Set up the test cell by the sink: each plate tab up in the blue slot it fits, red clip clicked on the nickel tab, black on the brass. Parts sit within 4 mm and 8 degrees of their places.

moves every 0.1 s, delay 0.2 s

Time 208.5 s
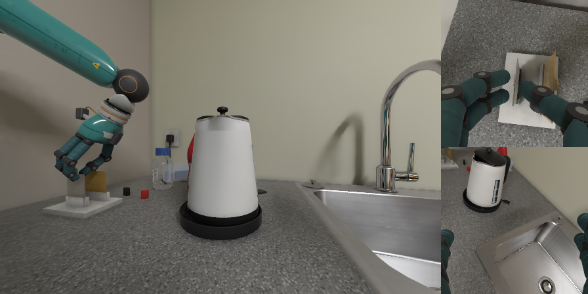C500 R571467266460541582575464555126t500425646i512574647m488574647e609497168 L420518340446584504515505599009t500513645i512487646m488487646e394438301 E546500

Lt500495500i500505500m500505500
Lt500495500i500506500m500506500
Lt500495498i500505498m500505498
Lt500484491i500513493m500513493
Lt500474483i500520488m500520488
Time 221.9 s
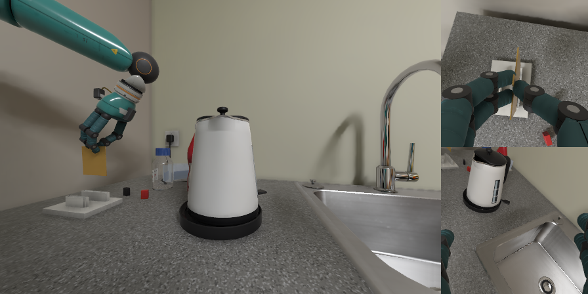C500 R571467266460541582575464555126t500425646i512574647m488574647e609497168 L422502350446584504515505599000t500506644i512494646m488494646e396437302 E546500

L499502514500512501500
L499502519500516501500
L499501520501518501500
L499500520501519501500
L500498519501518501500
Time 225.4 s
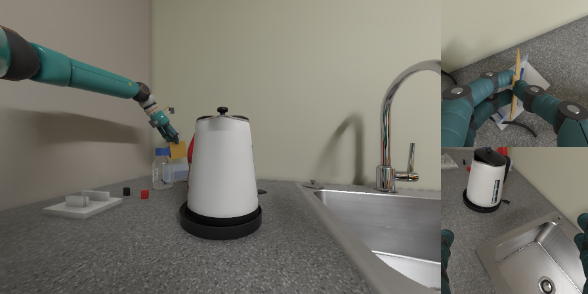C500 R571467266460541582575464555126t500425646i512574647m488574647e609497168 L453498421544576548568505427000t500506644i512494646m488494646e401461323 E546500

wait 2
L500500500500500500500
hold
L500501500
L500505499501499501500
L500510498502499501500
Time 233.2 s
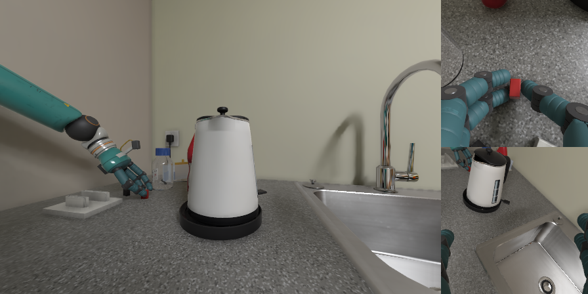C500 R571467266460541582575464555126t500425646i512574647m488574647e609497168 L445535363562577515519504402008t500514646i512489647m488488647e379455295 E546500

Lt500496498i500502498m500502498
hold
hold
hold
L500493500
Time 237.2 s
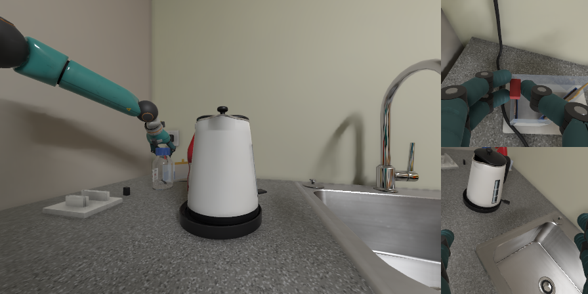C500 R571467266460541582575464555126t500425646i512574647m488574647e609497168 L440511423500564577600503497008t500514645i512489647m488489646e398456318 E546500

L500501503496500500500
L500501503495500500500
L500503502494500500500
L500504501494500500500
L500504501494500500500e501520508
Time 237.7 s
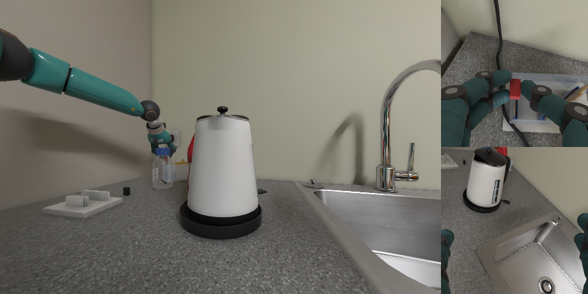C500 R571467266460541582575464555126t500425646i512574647m488574647e609497168 L439513424500571571600502498008t500514645i512489647m488489646e398462321 E546500

L501504501495500500500e501518507
L500503501497500500500
L500501500
hold
hold
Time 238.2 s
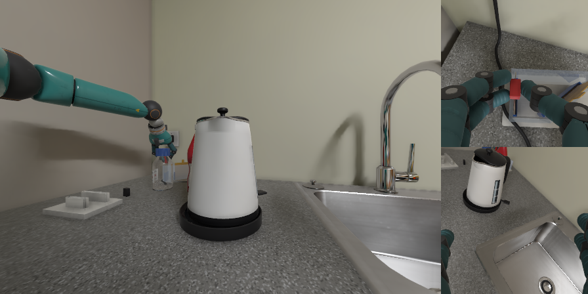C500 R571467266460541582575464555126t500425646i512574647m488574647e608498168 L439515424500575566600502498008t500514645i512489647m488489646e398469323 E546500

Lt500497499m500501500
Lt500499500i500501500
Lt500501500i500499500m500499500
Lt500502500i500498500m500498500
Lt500503500i500497500m500497500
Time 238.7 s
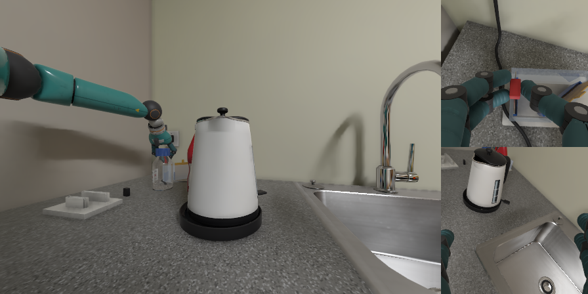C500 R571467266460541582575464555126t500425646i512574647m488574647e608498168 L439515424500575566600502498009t500515646i512488647m488488647e398469323 E546500

Li500497500
Li500497500m500498500
Lm500498500
L500499500
L500495500
L500490500
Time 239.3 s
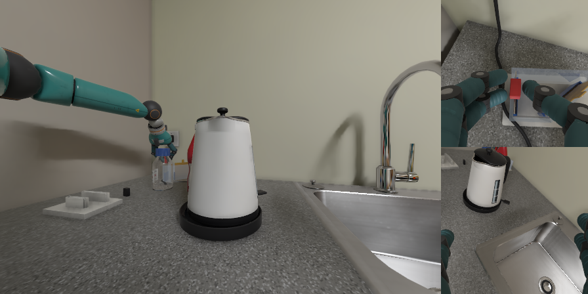C500 R571467266460541582575464555126t500425646i512574647m488574647e608498168 L439515424500575566600502498015t500517646i512484647m488485647e398469323 E546500

L500487500
L500487501t500495500i500505500m500504500
L501488503i500506500m500505500
L502492504t500494500m500505500
L503497504t500494500i500506500m500505500
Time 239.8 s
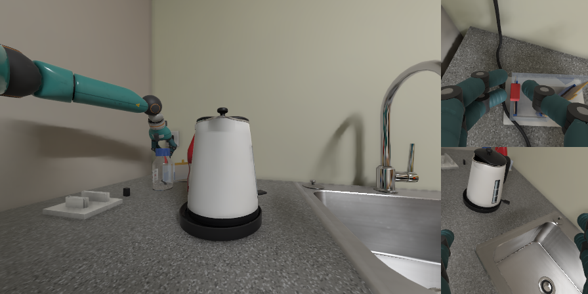C500 R571467266460541582575464555126t500425646i512574647m488574647e608498168 L439509425500575566600502498010t500514646i512487647m488486647e399468324 E546500

L503502503t500495500i500506500m500505500
L501505502t500495500i500506500m500505500
L499507501t500496500m500505500
L498509500t500492497i500506497m500506498
L498512500t500482491i500514493m500513494
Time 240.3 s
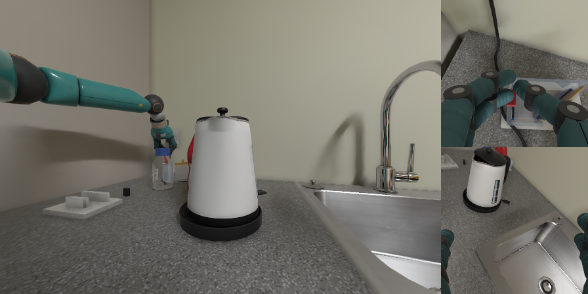C500 R571467266460541582575464555126t500425646i512574647m488574647e608498168 L440509426500575566600502498000t500507646i512495647m488494646e400470325 E546500

L499516500t500476485i500520489m500518491
L500520500t500479487i500517491m500515493
L500522499t500487493i500511495m500509497
L501525499t500494497i500505498m500503500
L501525499t500501500i500500501m500497503
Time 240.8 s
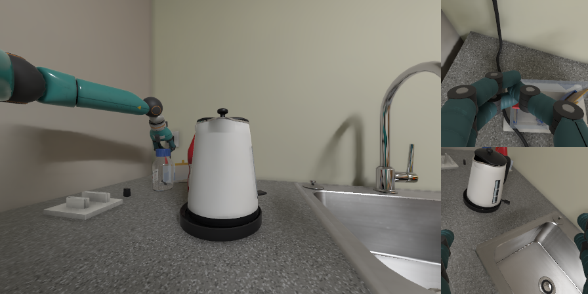C500 R571468266460541582575464555126t500425646i512574647m488574647e608498169 L439510427500574568600502498000t500502644i512498645m488499643e399470325 E546500

Lt500502500i500499500m500496503
hold
hold
L503510499495499500500m500496504
L504497498495497500500
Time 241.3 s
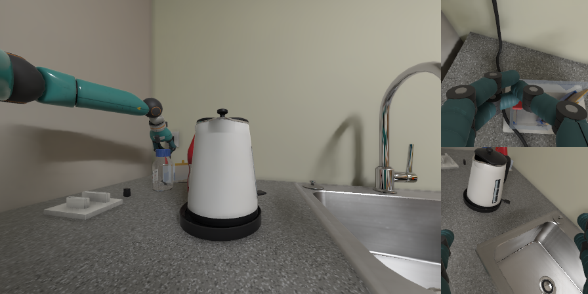C500 R571468266460541582575464555126t500425646i512574647m488574647e608498169 L439511427500573568600502498000t500505644i512497646m488498642e399470325 E546500

L503494499t500504500i500496500m500493503
L500495498t500511501i500489501m500489502
L498498495t500516501i500485501m500486501
L497504494i500487501
L499511497
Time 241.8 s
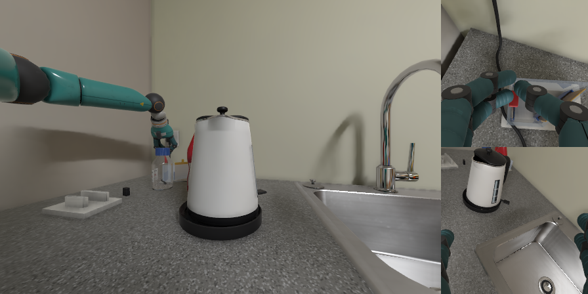C500 R571467265460541582575463555126t500425646i512574647m488574647e609497168 L440508425498576565600502500008t500513645i512489646m488487646e400470325 E546500

L500514499t500499500i500499500m500500501
L500514500i500502500m500502500
L500511500
L500507500
Li500501500m500501500
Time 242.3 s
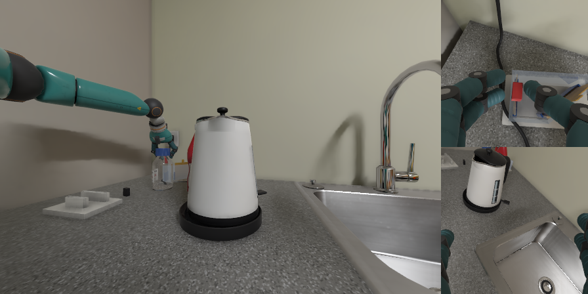C500 R571467266460541582575464555126t500425646i512574647m488574647e608497168 L439514424498576565600502500018t500518645i512483647m488483647e399469324 E546500

Lm500501500
Lt500497500i500505500m500504500
Lt500496500i500505500m500505500
Li500506500m500505500
Lt500496500i500506500m500505500
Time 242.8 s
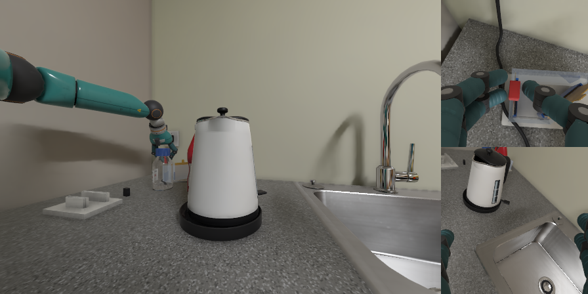C500 R571467266460541582575464555126t500425646i512574647m488574647e608497168 L439515424498576565600502500011t500515645i512487647m488486647e399470324 E546500

Lt500501500i500506500m500501500
Lt500499499i500502499m500501499
Lt500495498i500503498m500504498
Lt500490496i500504497m500506497
L500500500i500505498
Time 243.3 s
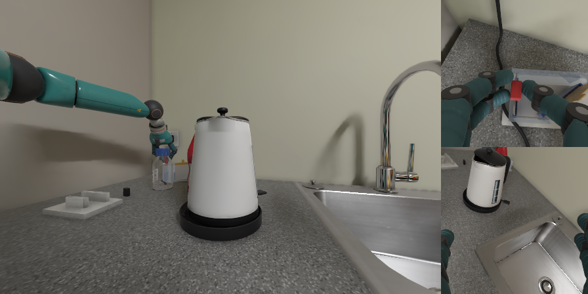C500 R571467266460541582575464555126t500425646i512574647m488574647e608497168 L439515424498576565600502500008t500515645i512490647m488489646e399470324 E546500

L500497500i500506498m500506498
L500494500
L500495500i500506497
hold
hold
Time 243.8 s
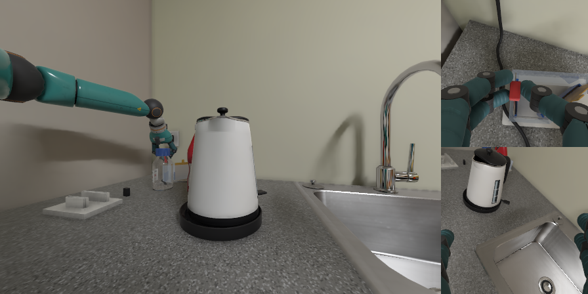C500 R571467266460541582575464555126t500425646i512574647m488574647e608497168 L439514424498576565600502500006t500513645i512490647m488489646e399470324 E546500

hold
L500503500t500490496i500508497m500508497
L500506500t500489496m500509497
Lt500496499i500503499m500503499
L500502500t500501500i500499500m500499500
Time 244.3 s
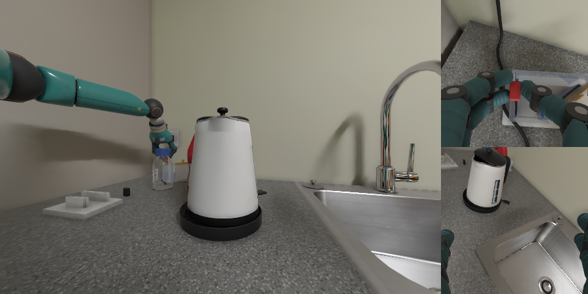C500 R571467266460541582575464555126t500425646i512574647m488574647e608497168 L439515424498576565600502500006t500513645i512491646m488489646e399470324 E546500

Lt500503500i500498500m500497500
Lt500504500i500496500m500496500
L500501500
Li500497500m500497500
Li500496500m500498500
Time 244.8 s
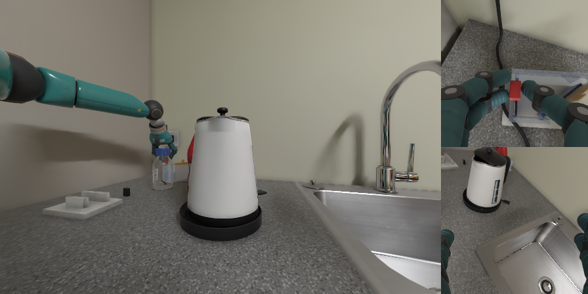C500 R571467266460541582575464555126t500425646i512574647m488574647e608497168 L439515424498576565600502500012t500516645i512488646m488486646e399470324 E546500

L500498500m500498500
L500490500
L500481500
L496476497500498500500
L490477493500494500500t500504500i500496500m500496500
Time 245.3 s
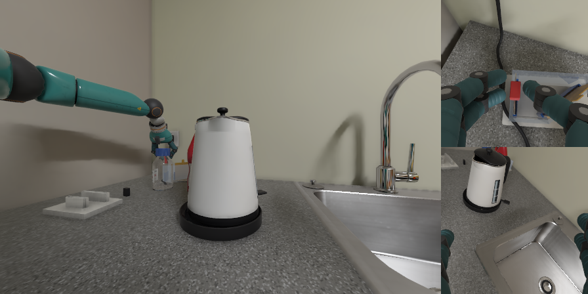C500 R571467266460541582575464555126t500425646i512574647m488574647e608497168 L439511424498576565600502500017t500518645i512483647m488483646e399469324 E546500

L479483484500489500500
L471489475500485500500
L468494468500483500500
L469499464499482500500
L472504462499482499500
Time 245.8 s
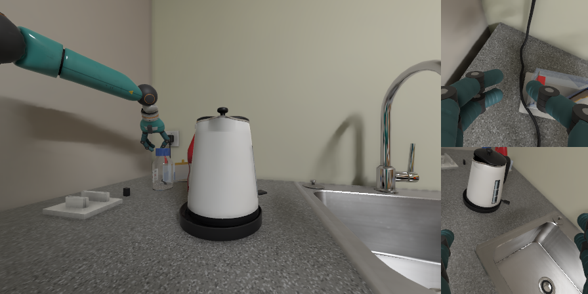C500 R571467266460541582575464555126t500425646i512574647m488574647e608498168 L428503414485576564598502521024t500521645i512480647m488480647e399447314 E546500

L475507462499482499500
L479509461500482500500
L484512460499482500500e503486485
L490515462499482500500e498495491
L495517464500482500500e499498497
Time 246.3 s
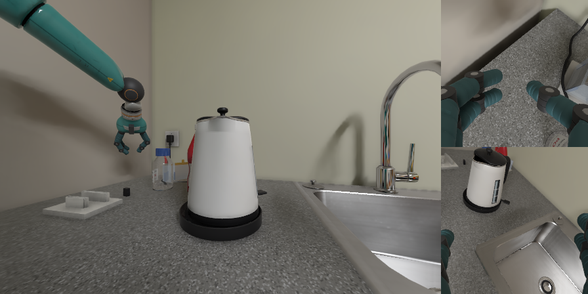C500 R571467266460541582575464555126t500425646i512574647m488574647e609497168 L415507393466576555586501551025t500521645i512480647m488479647e402431301 E546500

L501517467500482500500e503500502
L508519469499482500500
L515523473499482500500
L521521478500482500500
L525520484500484500500
